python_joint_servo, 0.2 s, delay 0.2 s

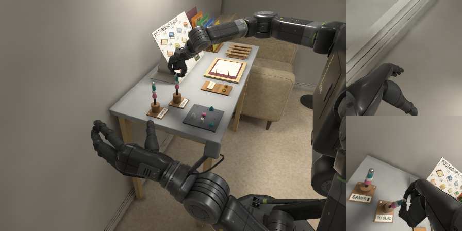R joints 86 34 -88 86 50 -78 77, 603 -178 146, 0 1 -100, 94 -33 0, 2, tips 17 34 106, 18 58 107, 7 45 63, -10 42 56, -22 42 51. L joints -3 35 24 125 45 -23 75, 475 362 336, 76 -65 5, -60 -73 -32, 96, tips 15 12 123, 21 -106 124, 4 -106 125, -13 -107 122, -28 -104 102. Torso joints 317. Base. Camera 221 640 662, 34 -69 -64, -90 -43 -2
right.servo_j([1.499, 0.588, -1.539, 1.509, 0.872, -1.354, 1.336])
right.gripper.move(0.002)
right.move_thumb(0.017, 0.034, 0.106)
right.move_index(0.018, 0.058, 0.107)
right.move_middle(0.007, 0.045, 0.063)
right.move_ring(-0.010, 0.042, 0.056)
right.move_little(-0.022, 0.042, 0.051)
left.servo_j([-0.057, 0.611, 0.413, 2.175, 0.785, -0.401, 1.314])
left.gripper.move(0.096)
left.move_thumb(0.015, 0.012, 0.123)
left.move_index(0.021, -0.106, 0.124)
left.move_middle(0.004, -0.106, 0.125)
left.move_ring(-0.013, -0.107, 0.122)
left.move_little(-0.028, -0.104, 0.102)
torso.move(0.317)
base.move(0.000, 0.000, 0.000)

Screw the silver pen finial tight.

right.servo_j([1.497, 0.300, -1.513, 1.153, 0.888, -1.840, 1.963])
right.gripper.move(0.000)
right.move_thumb(0.018, 0.041, 0.102)
right.move_index(0.019, 0.051, 0.104)
right.move_middle(0.007, 0.045, 0.062)
right.move_ring(-0.010, 0.043, 0.055)
